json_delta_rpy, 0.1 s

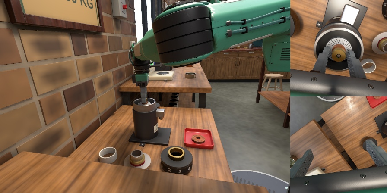R 424 19 467, 0 0 -100, 0 100 0, 110. L 547 374 194, 0 0 -100, -52 85 0, 37. Camera 119 901 429, 59 -74 -32, -79 -61 -6

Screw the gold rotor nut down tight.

{"left": {"position": {"x": 0.1, "y": -0.1, "z": 0.3}, "rotation": {"roll": 0.0, "pitch": 0.1, "yaw": 12.4}}}
